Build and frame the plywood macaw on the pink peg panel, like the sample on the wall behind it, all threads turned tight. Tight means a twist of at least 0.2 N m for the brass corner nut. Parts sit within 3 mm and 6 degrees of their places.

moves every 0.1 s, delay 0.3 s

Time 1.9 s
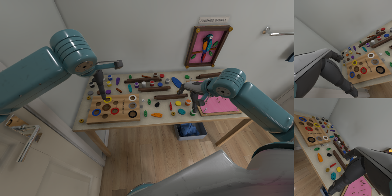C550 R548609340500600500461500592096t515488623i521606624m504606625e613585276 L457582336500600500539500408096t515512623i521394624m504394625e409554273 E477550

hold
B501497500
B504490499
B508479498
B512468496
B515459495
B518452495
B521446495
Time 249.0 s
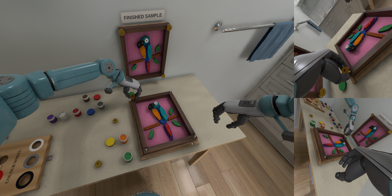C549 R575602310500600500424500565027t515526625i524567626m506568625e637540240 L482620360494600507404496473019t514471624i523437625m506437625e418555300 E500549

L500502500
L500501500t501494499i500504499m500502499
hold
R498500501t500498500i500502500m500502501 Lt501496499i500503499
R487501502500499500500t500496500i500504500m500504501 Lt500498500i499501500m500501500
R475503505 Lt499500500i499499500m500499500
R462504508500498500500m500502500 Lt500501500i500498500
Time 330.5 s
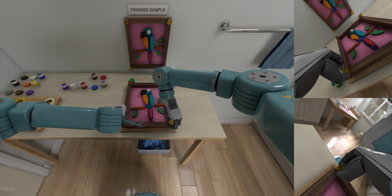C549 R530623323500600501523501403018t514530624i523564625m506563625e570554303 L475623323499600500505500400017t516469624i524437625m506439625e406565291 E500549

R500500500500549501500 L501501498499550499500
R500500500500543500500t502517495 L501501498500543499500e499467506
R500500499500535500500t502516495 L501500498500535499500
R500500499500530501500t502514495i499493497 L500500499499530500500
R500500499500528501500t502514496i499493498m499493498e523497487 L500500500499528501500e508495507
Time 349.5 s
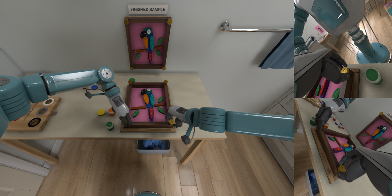C549 R530623322495600508445491583023t511530624i523564625m508570626e615565277 L475623323506600493435509575017t515468623i524437625m506435624e414554298 E500549

R501500500500485500500 L501500500500520500500m500511495
R500499501500491500500 L501500499500520500500
L501500499500520501500t498477491m500510496
L501500499500520501500e522496505
L501500500500520500500t495478491i498512496
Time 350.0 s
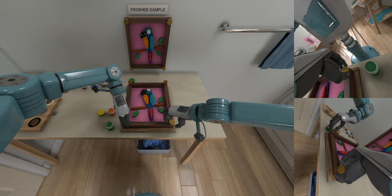C549 R531623322494600506423491563036t515521625i523572626m506572625e617557278 L475623324504600492460509591015t519467623i524437624m506436624e423555301 E500549

L501499500500520500500
L501499500500517500500t493478491
L501500500500510500500
hold
Lt491479490
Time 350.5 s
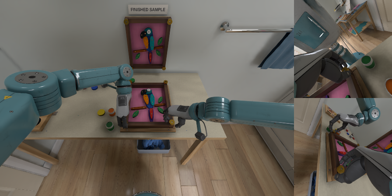C549 R530623322494600506422491562036t515521625i523571626m506572625e617556278 L475623323500600491494509599014t521466623i524438624m506437624e433554303 E500549

hold
R501500500t500506500i500494500m500496500 Lt496487495i499506498m500506498
R502500500t500511500i500489500m500490500 Lt499498500i500501500m500501500
R503500500t500512500i500494500m500488500 L502499500t501501500i500499500m500499500
Rt500506500i500493500m500495500 L500499500t500501500i500498500
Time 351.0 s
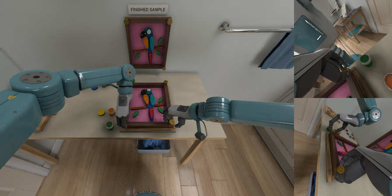C549 R531623322494600506422491562035t515522625i523571626m506572625e617556278 L475623323500600491499509600014t520466622i524438624m506436624e436554303 E500549

R501501500t500503499i500495499m500499499 L499499500t499501500i500498500m500498500
Rt501513495i499490497m499494497 Lt499502500i500498500m500497500
R501501500499503500500t502523491i498486495m499489495 Lt497508500i500495500m500493500
R501501500499510500500t502522492 Lt495509501i500495501
R500500499500517500500t502522492i497486495m500489495 Lt495507501i499495501m501497501
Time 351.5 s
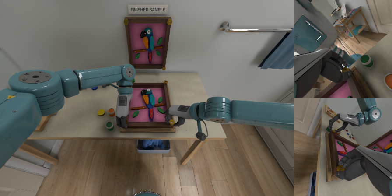C549 R531623323493600506422491562020t515530625i524564626m507565626e617556278 L475623323500600491499509600019t522469623i524435624m506434624e435554304 E500549

R500500499501520500500t502522492i497486495m500488495
R501500500501520500500 Lt497502501
R501500500500520500500t504522492 Lt497502501i500499500
R501501500500520500500
R501501500500521500500e490511505 Lt497502500
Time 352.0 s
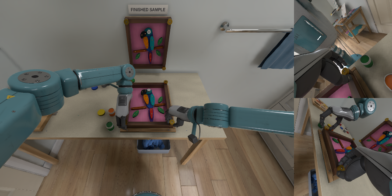C549 R531623322495600507438491578016t513532624i524562626m507565625e617561277 L475623323500600491499509600033t517477624i524429625m507428625e435554304 E500549

R502500500500521500500t507520493i498489496m498486494 Lt498503500m500499500
R502501500500521499500 Lt498503500
R503501500500518499500
Rt509519493i497491496m500485494
R503500501500504500500
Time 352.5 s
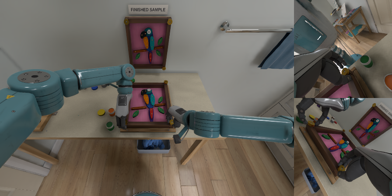C549 R530623322497600509469491595015t511533623i524560625m506567626e612568278 L475623323500600491499509600034t515477624i524429625m507428625e435554304 E500549

Rt511519494
hold
Rt507512496i498493498m500490496 Lt499504500i500498500m500499500
Rt501502500i500499500m500498500
Rt499499500i500501500m500501500 Lt499504500
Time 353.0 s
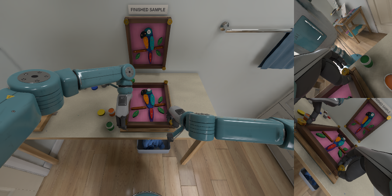C549 R530623322498600509481491598015t511534623i525560625m506566626e609571279 L475623323500600492499508600035t515478624i524429625m507428625e435554304 E500549

Rt500499500i500501500m500501500
Rt500498499i499502499m500502499 Lt500503500
Rt500498500i499502500m500502500
Rt501492501i499508500m500507500 L500501500
Rt503490501i499511500 Lt500502501
Rt504492501i499510500m500503500
Rt503495500i499504500 Lt500501501
